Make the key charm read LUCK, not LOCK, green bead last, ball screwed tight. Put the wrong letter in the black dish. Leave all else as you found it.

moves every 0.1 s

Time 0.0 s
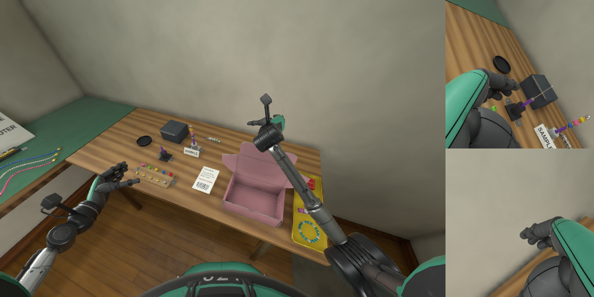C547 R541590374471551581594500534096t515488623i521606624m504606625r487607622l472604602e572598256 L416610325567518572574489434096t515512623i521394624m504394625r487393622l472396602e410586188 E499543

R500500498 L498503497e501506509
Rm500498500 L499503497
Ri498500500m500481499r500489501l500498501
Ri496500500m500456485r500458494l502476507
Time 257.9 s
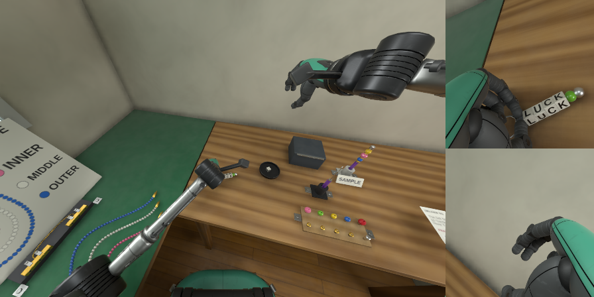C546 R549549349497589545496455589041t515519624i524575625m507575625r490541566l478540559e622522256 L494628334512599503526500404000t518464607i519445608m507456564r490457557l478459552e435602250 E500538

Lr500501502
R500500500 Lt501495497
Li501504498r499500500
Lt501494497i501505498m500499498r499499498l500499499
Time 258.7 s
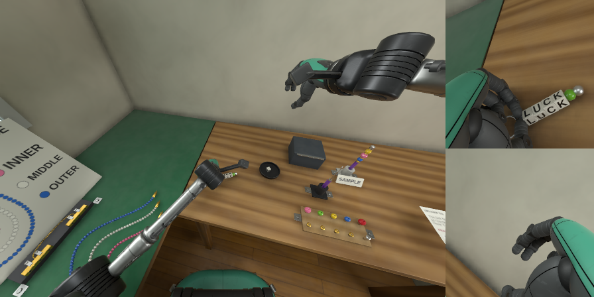C546 R549549349497589545496455589041t515519624i524575625m507575625r490541566l478540559e622522256 L494629334512599503526500404000t518464607i519445608m507455564r490458557l478459552e435602250 E500538

Li500499500
Lt500502500i500498500
Lt500502500i499497500m500500501
Lt500503500i499496500
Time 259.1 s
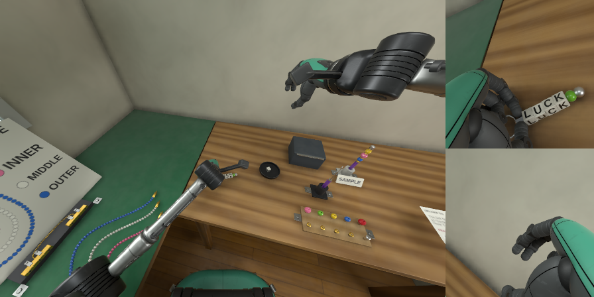C546 R549549349497589545496455589041t515519624i524575625m507575625r490541566l478540559e622522256 L494629333512599503526500404002t518466607i519443607m507456565r490459558l478460553e435602249 E500538

Lt500509500i499490500m500500504r500500502l501500502
Lm500500506r500501504l500500502
Lt500504500m499500506r500500504
Lm499500505r500500503l500500502
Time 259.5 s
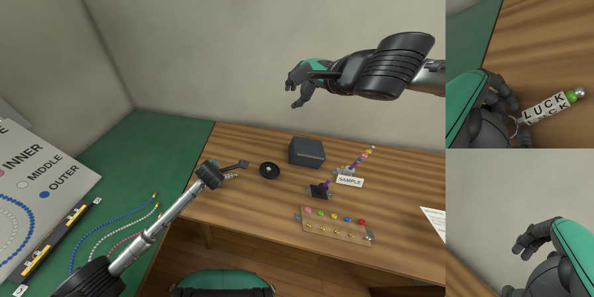C546 R549549349497589545496455589041t515519624i524575625m507575625r490541566l478540559e622522256 L494629333512599503526500404014t518474606i518434607m507456571r490459562l478460555e435602249 E500538

L500497500r500500502
L500493500r500500502
L500487500r500500502l500500502
L500482500e497496508
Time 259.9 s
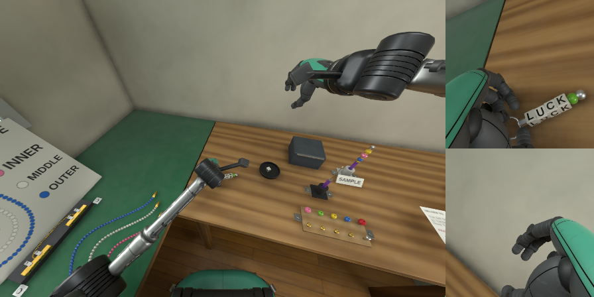C546 R549549349497589545496455589041t515519624i524575625m507575625r490541566l478540559e622522256 L494626333512599503527500404014t518474607i518433607m506456574r490459564l478460557e435601250 E500538

L496473502502502501500r500501501e491494511
L491465504506505502500r500501501l501500501e485493510
L482463508511509503500
L472466512515512504500
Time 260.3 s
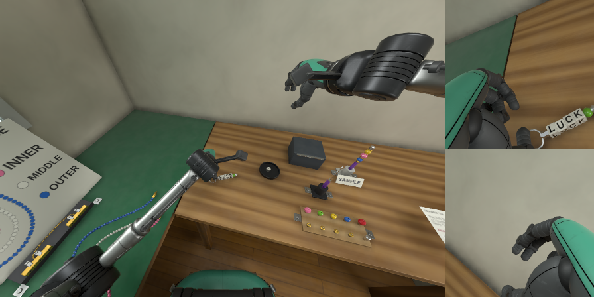C546 R549549349497589545496455589041t515519624i524575625m507575625r490541566l478540559e622522256 L490613336510599511520509402014t518474607i518433607m506456574r490460566l479460559e429599254 E500538

L465469515517514505500l500501501
L463472516517515506500
L463475516517514505500
L464476516516512504500
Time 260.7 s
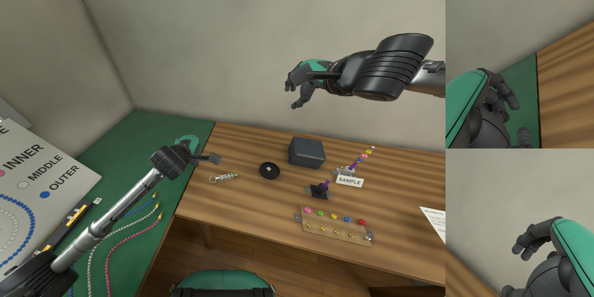C546 R549549349497589545496455589041t515519624i524575625m507575625r490541566l478540559e622522256 L475601343506594533498534406014t518474607i518433607m506456574r490460566l478461559e411593250 E500538

L469479514512510503500
L476484510508506502500
L486490506504503501500
L494495503
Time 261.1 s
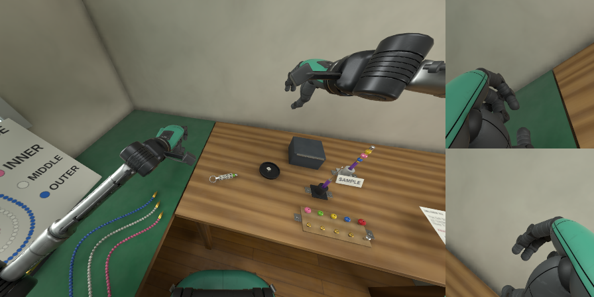C546 R549549349497589545496455589041t515519624i524575625m507575625r490541566l478540559e622522256 L465594348507589544487545412014t518474607i518433607m506456574r490460566l478461559e400587247 E500538

hold
L500500500
hold
hold
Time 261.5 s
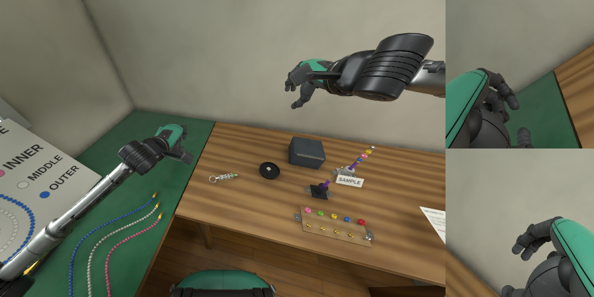C546 R549549349497589545496455589041t515519624i524575625m507575625r490541566l478540559e622522256 L464594348507589545487545412014t518474607i518433607m506456574r490460566l478461559e399586247 E500538

hold
hold
hold
hold
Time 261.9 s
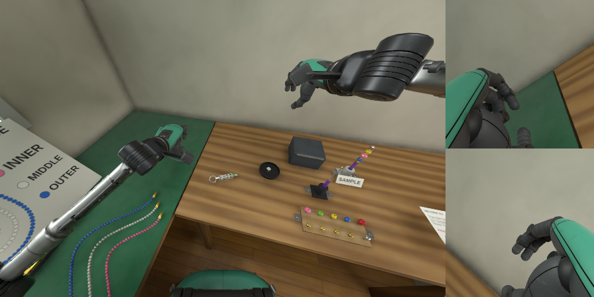C546 R549549349497589545496455589041t515519624i524575625m507575625r490541566l478540559e622522256 L464594348507589545487545412014t518474607i518433607m506456574r490460566l478461559e399586247 E500538

done
